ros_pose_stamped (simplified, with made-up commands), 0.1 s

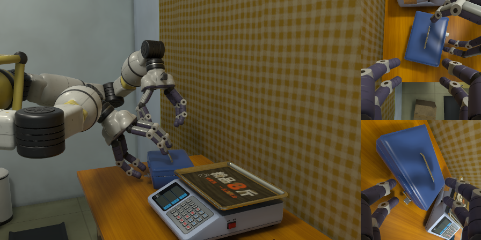R 699 173 96, 70 8 -71, 71 -19 68, 136, tips 29 -81 235, 29 80 234, -29 80 234, -29 -81 234. L 702 377 195, 20 -32 -92, -85 -52 0, 115, tips 29 70 235, 29 -70 235, -29 -70 235, -29 70 235. Camera 1043 -1175 559, -16 96 -22, 99 17 0
right_pose: {position: {x: 0.6986, y: 0.1734, z: 0.0962}, orientation: {x: 0.701, y: 0.601, z: 0.317, w: 0.216}}
right_gripper: {position: 0.1355}
right_thumb: {thumb_x: 0.0290, thumb_y: -0.0808, thumb_z: 0.2346}
right_index: {index_x: 0.0295, index_y: 0.0803, index_z: 0.2344}
right_middle: {middle_x: -0.0295, middle_y: 0.0803, middle_z: 0.2344}
right_ring: {ring_x: -0.0295, ring_y: -0.0806, ring_z: 0.2345}
left_pose: {position: {x: 0.7018, y: 0.3775, z: 0.1947}, orientation: {x: 0.856, y: -0.479, z: 0.171, w: 0.093}}
left_gripper: {position: 0.1149}
left_thumb: {thumb_x: 0.0295, thumb_y: 0.0705, thumb_z: 0.2350}
left_index: {index_x: 0.0295, index_y: -0.0700, index_z: 0.2348}
left_middle: {middle_x: -0.0295, middle_y: -0.0705, middle_z: 0.2346}
left_ring: {ring_x: -0.0295, ring_y: 0.0697, ring_z: 0.2347}

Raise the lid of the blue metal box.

right_pose: {position: {x: 0.6984, y: 0.1745, z: 0.0962}, orientation: {x: 0.700, y: 0.602, z: 0.320, w: 0.211}}
right_gripper: {position: 0.1359}
right_thumb: {thumb_x: 0.0295, thumb_y: -0.0809, thumb_z: 0.2347}
right_index: {index_x: 0.0295, index_y: 0.0807, index_z: 0.2344}
right_middle: {middle_x: -0.0295, middle_y: 0.0807, middle_z: 0.2344}
right_ring: {ring_x: -0.0295, ring_y: -0.0809, ring_z: 0.2344}
left_pose: {position: {x: 0.7005, y: 0.3782, z: 0.1947}, orientation: {x: 0.856, y: -0.480, z: 0.166, w: 0.094}}
left_gripper: {position: 0.1150}
left_thumb: {thumb_x: 0.0295, thumb_y: 0.0703, thumb_z: 0.2350}
left_index: {index_x: 0.0295, index_y: -0.0704, index_z: 0.2348}
left_middle: {middle_x: -0.0295, middle_y: -0.0706, middle_z: 0.2345}
left_ring: {ring_x: -0.0295, ring_y: 0.0701, ring_z: 0.2353}
